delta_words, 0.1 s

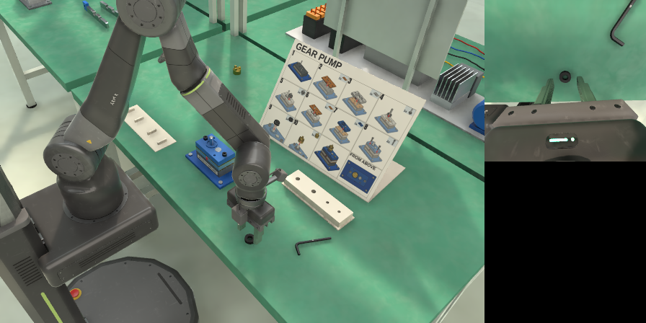R 25 843 622, 0 100 0, 69 0 -72, 46. Base. Camera 879, 1 70 72, 100 -1 0

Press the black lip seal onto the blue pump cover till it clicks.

R right 0 tipaway 0 B500500500
